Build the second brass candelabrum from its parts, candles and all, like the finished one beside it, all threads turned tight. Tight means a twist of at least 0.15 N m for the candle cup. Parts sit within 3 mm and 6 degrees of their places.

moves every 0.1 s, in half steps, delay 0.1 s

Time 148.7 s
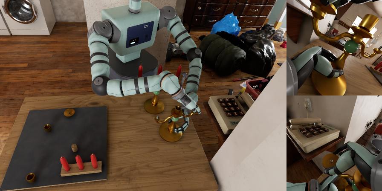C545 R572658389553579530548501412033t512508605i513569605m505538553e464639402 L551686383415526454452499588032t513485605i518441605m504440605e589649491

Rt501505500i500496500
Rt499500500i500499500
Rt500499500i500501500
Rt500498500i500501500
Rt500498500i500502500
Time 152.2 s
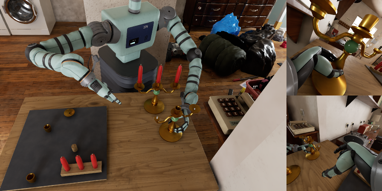C545 R478639383554578531550500413045t513500605i513579605m505537562e387623431 L551686383415526454452499588032t513485605i518441605m504440605e589649491

R403546537501536503500
R406550540500536500500
R406550540500536500500
R406550540501536503500
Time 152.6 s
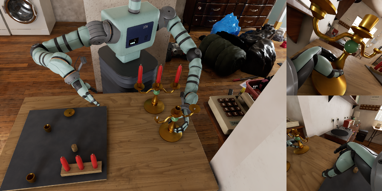C545 R457649390560578515525500403045t513500605i513579605m505537562e378637455 L551686383415526454452499588032t513485605i518441605m504440605e589649491

R407552538501538503500e504544620
R407552538501538503500e517548618
R406550540502536501500e526540615
R406550540500536500500
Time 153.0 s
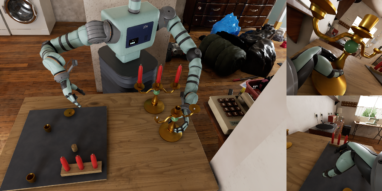C545 R437661397562579499498500400045t513500605i513579606m505537562e378648482 L551686383415526454452499588032t513485605i518441605m504440605e589649490

R406550540500538500500
R408550541502538501500
R413552538501536503500
R419556534499534502500e555532561
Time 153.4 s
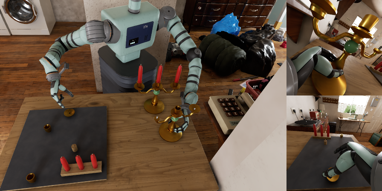C545 R417672405559578482470500405045t513500605i513579605m505537562e387654505 L551686383415526454452499588032t513485605i518441605m504440605e589649490

R445556524500526500500e551536536
R482550509502514501500e539536511
R502534501
Lt501482496i499510497m500506498
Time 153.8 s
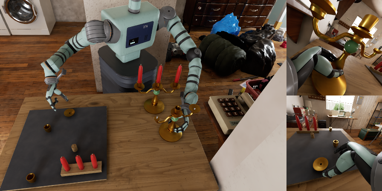C545 R407684408556578473455501410045t513500605i513579606m505537562e398661514 L551686383415526454452499588032t513485605i518441605m504440605e589649490

Lt500485497i499508498m500505499
R501496503
hold
R509504499499500502500 Lt501485497
R522514493
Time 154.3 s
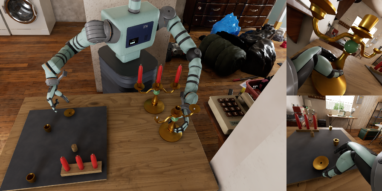C545 R408685408555579473455501410045t513500605i513579606m505537562e399662513 L551686383415526454452499588032t513485604i518441605m503440606e589649490

R529520489e512522489
R529522489e503512491
R524520491e502508494 Lt501484497i499510498m501506498
R519514494e506510494
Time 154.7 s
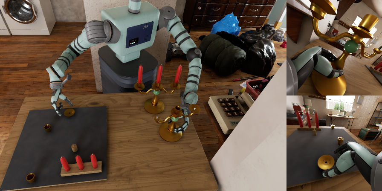C545 R413690405555579473455500411045t513500605i513579606m505537562e401666511 L551686383415526454452499588032t513485604i518441605m503440606e589649490

R512508496e508512494 Lt501483496m501507498
Re503504499
hold
hold
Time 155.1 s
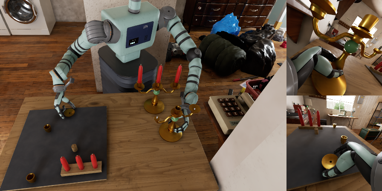C545 R416693404555579473455500411045t513500605i513579606m505537562e402667510 L551686383415526454452499588032t513485604i517441605m504440606e589649490

Rt500499500
R501496503498500499500t500504500i500496500
R503496503
Ri500496500
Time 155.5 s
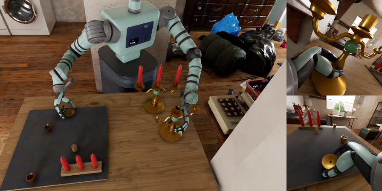C545 R416693404555579472455500410043t513501605i513577606m505537562e402667510 L551686383415526454452499588032t513485604i517441605m504440606e589649490

Rt500503500i500496500
Rt500503500i500496500
Rt500503500i500496500
Rt500503500i499496500
Rt500503500i499496500
Rt500503500i500495500
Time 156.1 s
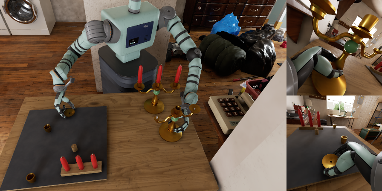C545 R416693404555579472455500410035t513506605i513571605m505537562e402668511 L551686383415526454452500588032t513485604i517441605m504440606e589649490

Rt500502500i500497500
Rt500506500i501493500m500500498
Rt501508500i501492500m500500497
Rt501510499i501491499
Rm500500497
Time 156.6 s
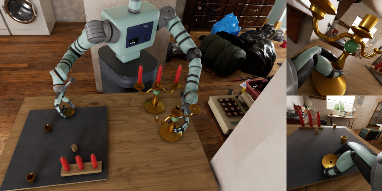C545 R416693404555579472455500410033t512506605i513568606m505537561e402668511 L551686383415526454452500588032t513485604i517441605m504440606e589649490

R499494504m500500497
R499476504t500509500
R504456499i501491499m500500497
R519442487
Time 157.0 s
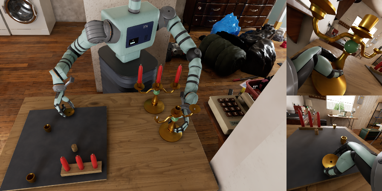C545 R416691404555579472455500411033t513507604i513568605m505537557e401667511 L551686383415526454452499588032t513485604i517441605m504440606e589649490

R537438472500498500500
R556450454500494500500m500500498
R571466440498494499500
R579474436498494499500e496532393
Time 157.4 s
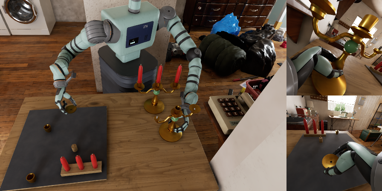C545 R424679397556579474457500410033t513507605i513568605m505537555e394665500 L551686383415526454452500588032t513485604i517441605m504440606e589649490

R580474439500494500500m500501498e504528389 Lt502483497m499507498
R582472446500492500500e508520391
R586470451500492500500 Lt503481496i500512497
R590470459500492500500 Lt503480495
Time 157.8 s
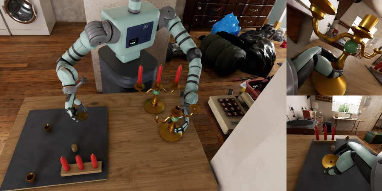C545 R441674384557579476462500408033t512507605i513568605m505537553e395671477 L551686383415526454452500588032t513485604i517441605m503440606e589649490

R593466468498490499500 Lt502479495m501508498
R595464475498490499500
R597464482500490500500 Lt501482496i499510497m501507498
R597464489500490500500e547496410 Lt501485497i499508498m500506498
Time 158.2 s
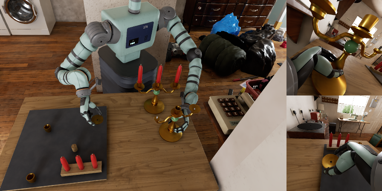C545 R462668376558579480468500405033t512507605i513568605m505538552e400672454 L551686383415526454452500588032t513485604i518441605m503440606e589649491

R597464493500490500500
R599462500500488500500
R598462504500488500500
R597462506501490498500 Lt501483497i500510498
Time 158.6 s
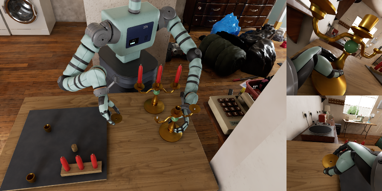C545 R484661374559579485475500403033t512507605i513568605m505538552e411670435 L551686383415526454452500588032t513485604i517441605m503440606e589649491

R597462506501490498500 Lt501481496i500511498m501507498
R599462506500488500500e585486442 Lt501479495i500512497
R597464506500488500500
R595468507499490497500
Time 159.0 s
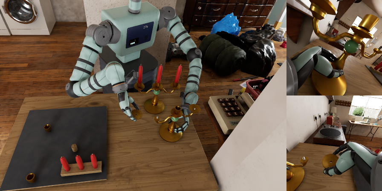C545 R506654374560580490483500401033t512507605i513568605m505538552e428666420 L551686383415526454452499588032t513485604i518441605m504440606e589649491

R587478506499490497500 Lm500508497
R564498503
R540516501
R516514501
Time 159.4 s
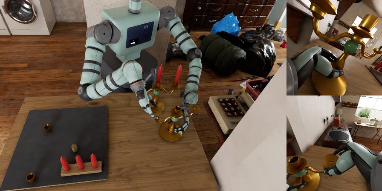C545 R524650375560579493489500401033t512507605i513568605m505538552e443663414 L551686383415526454452499588032t513485604i518441605m503440605e589649491

R504502501500498500500
hold
hold
R499498504t502510499i500492499
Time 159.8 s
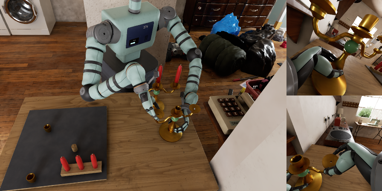C545 R526653375561579494490500400033t512507605i513568605m505538552e445664414 L551686383415526454452499588032t513485604i518441605m503440605e589649491

R499502504
R499504504
R499504504
R499504504t500509500
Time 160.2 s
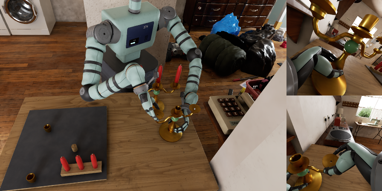C545 R526654375561579494490500400033t514508604i513568605m505538552e444665415 L551686383415526454452499588032t513485604i518441605m503440605e589649491

R499502504
R501502503
R501502503
R499502502
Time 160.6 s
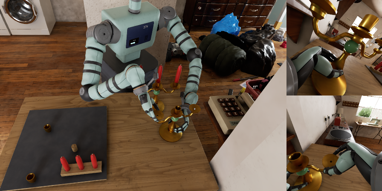C545 R526655375561579494490500400033t514507605i513568605m505538552e444665415 L551686383415526454452499588032t513485604i518441605m503440605e589649491

hold
Rt499509500
R501496504
hold
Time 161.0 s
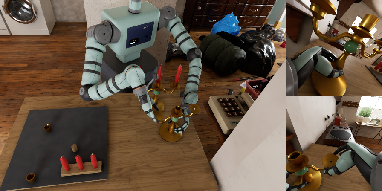C545 R526656375561579494490500400033t513507605i513568605m505538552e443665415 L551686383415526454452499588032t513485604i518441605m503440605e589649491

hold
hold
R501498503
R503502503
